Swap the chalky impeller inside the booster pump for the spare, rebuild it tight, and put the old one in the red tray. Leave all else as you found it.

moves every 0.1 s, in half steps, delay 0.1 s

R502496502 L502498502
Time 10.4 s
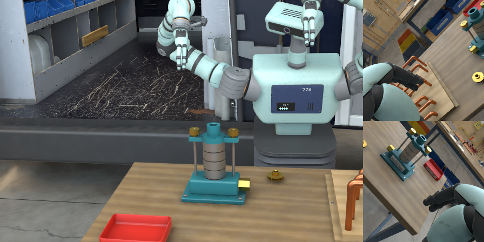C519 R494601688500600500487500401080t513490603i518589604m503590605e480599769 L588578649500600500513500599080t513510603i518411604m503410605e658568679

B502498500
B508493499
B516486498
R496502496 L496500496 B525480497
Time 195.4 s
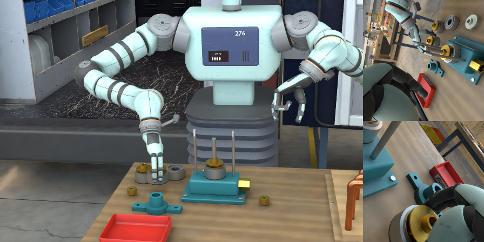C519 R473654591500600500507500400053t513507605i518573605m503573605e418602666 L558612568489591459596500473026t513487604i513435605m505463562e631601624

R516402500
R520404498
R524404496
R526404497
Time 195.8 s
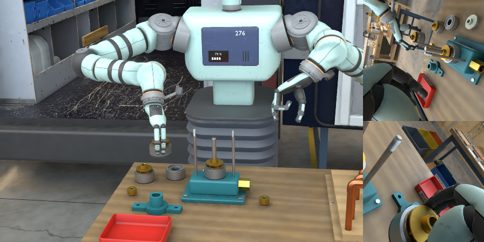C519 R477634591500600500507500400053t513507605i518573605m503573605e417591662 L558612568489591459596500473026t513487604i513435605m505463562e631601624

R528406497
R541414494
R555426491t500519498m501494500
R574452487
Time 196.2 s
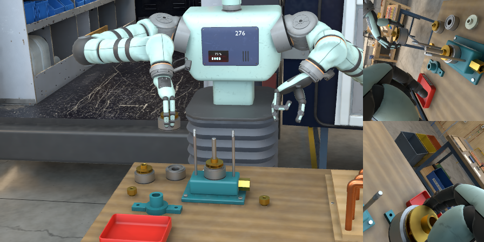C519 R487613589499600500507500400053t513507605i518573605m503573605e423578653 L558612568489591459596500473026t513487604i513435605m505463562e631601624

R586478484
R592490483
R590500485
R569528491
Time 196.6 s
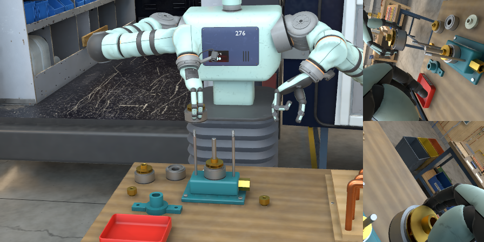C519 R507611585499600501507501400053t512507605i518573605m503573605e438576641 L558612568489591459596500473026t513487604i513435605m505463562e631601624

R543554496
R518558500498500498500
R504550502
R498538504
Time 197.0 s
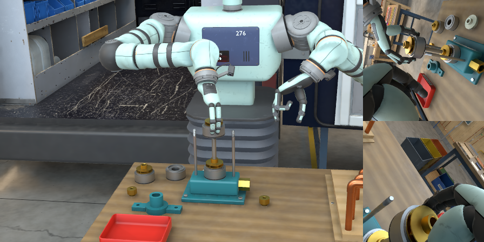C519 R513622583500600500507500400053t512507605i518573605m503573605e443581639 L558612568489591459596500473026t513487604i513435605m505463562e631601624

R498528504
R500514504
hold
hold
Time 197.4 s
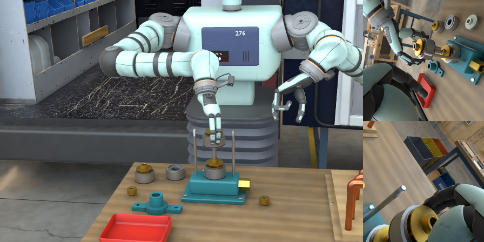C519 R513628584500600500507500400053t512507605i518573605m503573605e443586639 L558612568489591459596500473026t513487604i513435605m505463562e631601624

R498494502
hold
R500498504500500502500
R502502504499500506500
R502504504
R500504504
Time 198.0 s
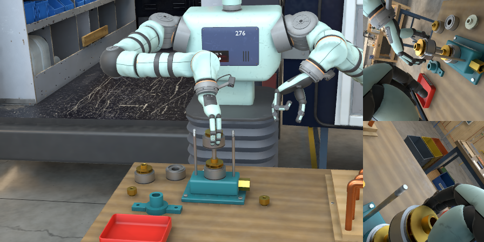C519 R513629584498600500507500400053t512507605i518573605m503573605e444586639 L558612568489591459596500473026t513487604i513435605m505463562e631601624

R498504504
R498502502
R498500502
hold
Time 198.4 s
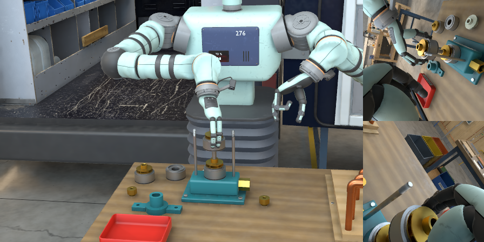C519 R513631584497600500507500400053t512507605i518573605m503573605e444587639 L558612568489591459596500473026t513487604i513435605m505463562e631601624

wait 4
R498494504
hold
hold
R500514504
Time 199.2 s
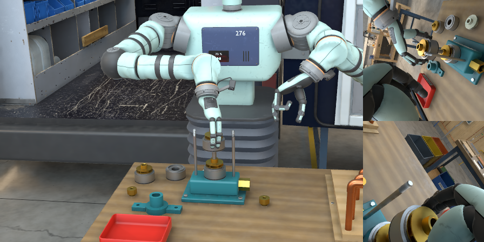C519 R513631584497600500507500400053t512507605i518573605m503573605e444587639 L558612568489591459596500473026t513487604i513435605m505463562e631601624

R502532504
R502542504
R500542504
R500534504
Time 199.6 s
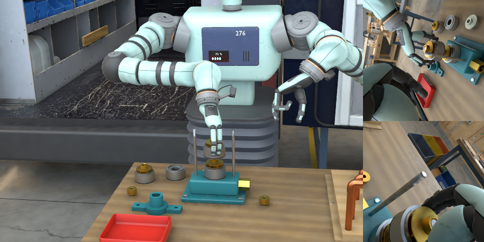C519 R513637584497600500507500400053t512507605i518573605m503573605e445591640 L558612568489591459596500473026t513487604i513435605m505463562e631601624

R500524504500500500500
R500516504
R498508502
R498500502
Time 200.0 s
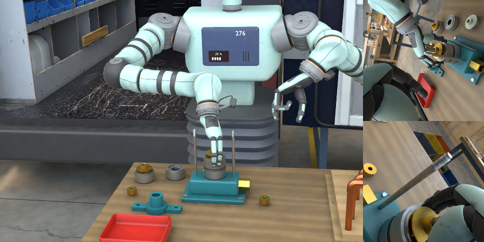C519 R513644584497600500507501400053t512507605i518573605m503573605e445596641 L558612568489591459596500473026t513487604i513435605m505463562e631601624

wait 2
R500498502t501509500i500494500m500497500
Rt500501500i500500501m500499500
Rt500499500i500501500m500501500
R500494504t500499500i500501500m500502500
R500476504t500498500i500502500m500503500
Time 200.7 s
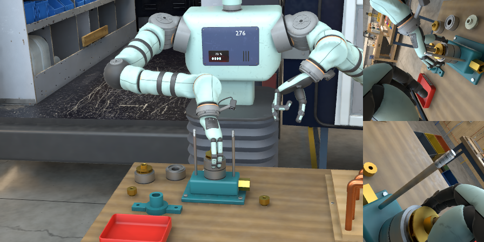C519 R513645584497600500507500400056t512505605i518574606m503574606e445596641 L558612568489591459596500473026t513487604i513435605m505463562e631601624

R498456502t500498500i500503500m500503500
R498442502t500493500i500506500m500506500
R498434504m500504500
R500432504
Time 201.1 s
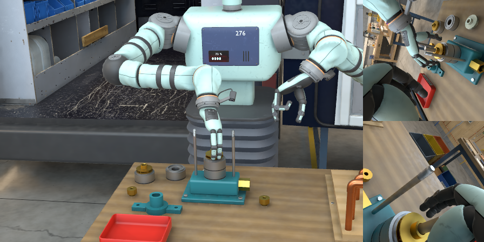C519 R513637584497600500507500400063t512502605i518578606m503578606e444592640 L558612568489591459596500473026t513487604i513435605m505463562e631601624

R498430504
R487424509
R470422517
R443448531500500498500
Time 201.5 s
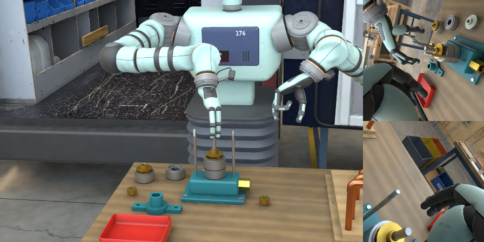C519 R512622585497600500507500400070t512498605i518581606m503580606e443582639 L558612568489591459596500473026t513487604i513435605m505463562e631601624

R419480544
R409498551
R409508551
R415526548
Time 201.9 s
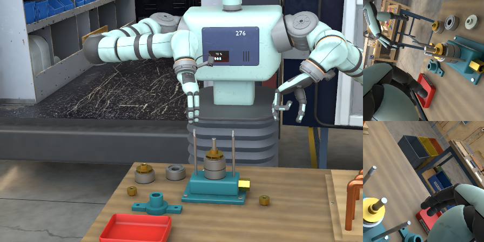C519 R496615593498600500507500400070t512497605i518581606m503580606e428578649 L558612568488591459596500473026t513487604i513435605m505463562e631601624

R421546545
R430560539502500498500
R436570536
R440574536500500500500
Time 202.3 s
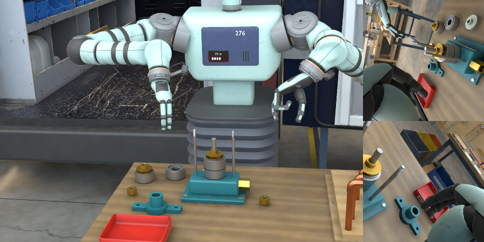C519 R479625602499600500508500400070t512497605i518581606m503580606e414582665 L558612568489591459596500473026t513487604i513435605m505463562e631601624

R442572535
R447574531
R457576528
R472566517500500500500
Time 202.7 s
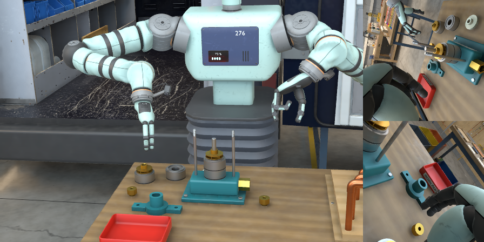C519 R466642609499600500508500400070t512497605i518581606m503580606e407589680 L558612568489591459596500473026t513487604i513435605m505463562e631601624

R487548509
R498524504
hold
R502498502
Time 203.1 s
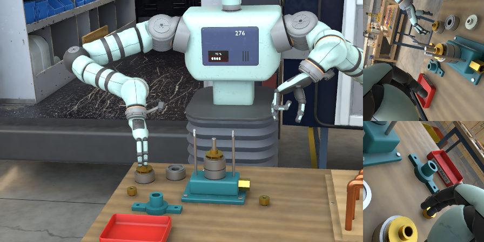C519 R462653612500600500508500400070t512497605i518581606m503580606e406594684 L558612568489591459596500473026t513487604i513435605m505463562e631601624

hold
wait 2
R502496500
hold
hold
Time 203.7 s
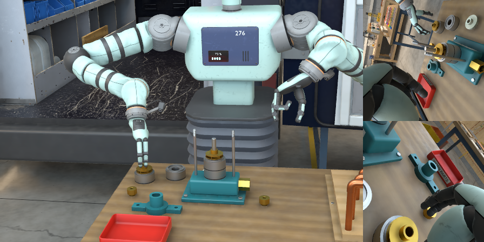C519 R462653612499600500508500400070t512497605i518581606m503580606e406594684 L558612568489591459596500473026t513487604i513435605m505463562e631601624

hold
R500512500
R500528500
R500536502e506518497
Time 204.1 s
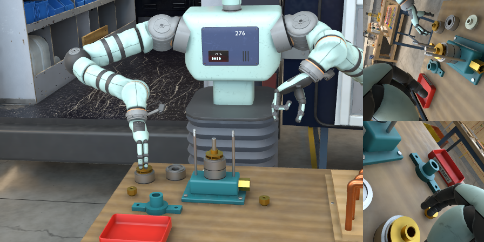C519 R462656611499600500508500400070t512497605i518581606m503580606e407595684 L558612568489591459596500473026t513487604i513435605m505463562e631601624

R500536502
R500532502
R500528502
R502514502
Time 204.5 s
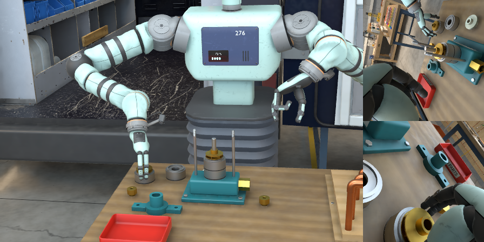C519 R462664611499600500508500400070t512497605i518581606m503580606e408599684 L558612568489591459596500473026t513487604i513435605m505463562e631601624

R502502502
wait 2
Rt500502500i500498500m500498500
R500496502500502500500t500508500i500493500m500492500
Rt500512500i500489500m500489500
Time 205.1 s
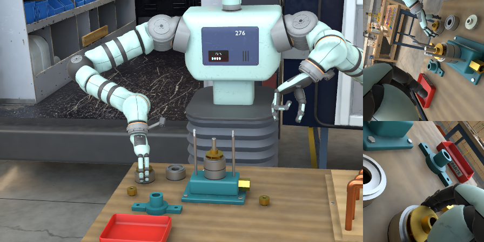C519 R462665611499600500508500400070t512498605i518580606m503580606e408601684 L558612568489591459596500473026t513487604i513435605m505463562e631601624

Rt500503500i500501500m500500499
Rt500505500i500498500m500499499
Rt501511500i499494500m500498499
Rt501518499i499488500m500494500
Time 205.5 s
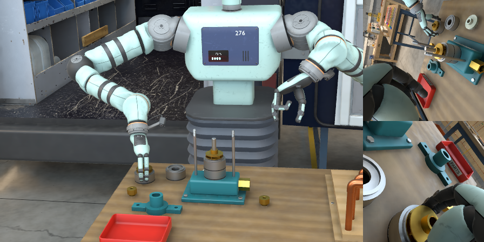C519 R462665611499600500507500400057t512505605i518575606m503574605e408601684 L558612568489591459596500473026t513487604i513435605m505463562e631601624

R500494502
R502478502t501518498i500488499m500493499
R502456500
R504428498
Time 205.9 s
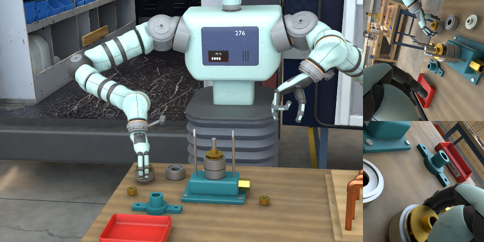C519 R462662611499600500507500400053t513507605i518573606m503573605e408600684 L558612568489591459596500473026t513487604i513435605m505463562e631601624

R510406497
R525400488
R540402480
R549406475
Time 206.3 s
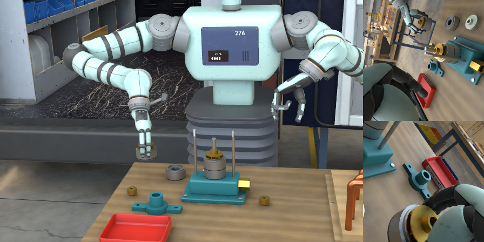C519 R467641608499600500507500400053t513507605i518573605m503573605e408589678 L558612568489591459596500473026t513487604i513435605m505463562e631601624

R553410473
R557412471
R559414472
R561418470
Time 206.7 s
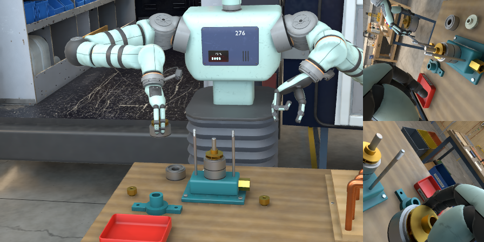C519 R478624602499600500507500400053t513507605i518573605m503573605e412583668 L558612568489591459596500473026t513487604i513435605m505463562e631601624

R566426466
R576448461
R587472456
R591488453
